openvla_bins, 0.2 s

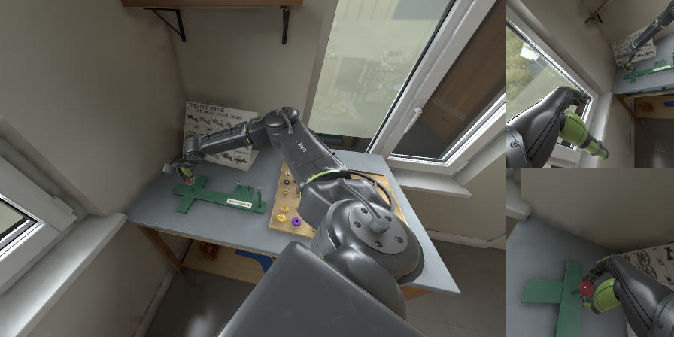R -275 47 725, 2 75 67, -79 -39 46, 26, tips 15 25 125, 24 66 126, 6 66 126, -10 43 56, -22 41 51. L -319 194 -42, -10 56 82, 35 79 -49, 96, tips 15 12 123, 21 -106 124, 4 -106 125, -13 -107 122, -28 -104 102. Base. Head -48 42. Camera 615, 0 -74 -67

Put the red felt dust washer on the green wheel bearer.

128 129 128 128 128 128 29 128 128 128 128 128 128 128 128 128 128 128 128 128 128 128 128 128 128 128 128 128 255 128 128 128 128 128 128 128 128 128 128 128 128 128 128 128 128 128 128 128 128
